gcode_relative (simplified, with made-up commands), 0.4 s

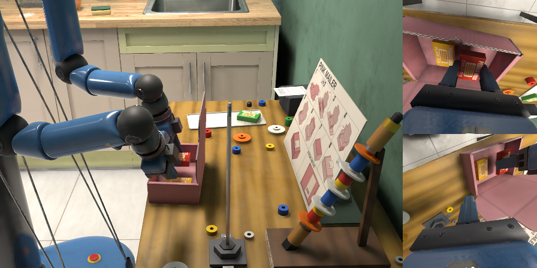R 439 -165 141, 21 49 -85, 0 87 50, 0. L 423 41 64, 29 0 -96, 0 100 0, 48. Base. Camera 600 -1089 753, -8 88 -48, 100 8 -2

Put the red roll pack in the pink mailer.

T2 G91 G1 X8.6 Y-0.8 Z-35.3 A-0.2 B1.0 C0.3 S45.9
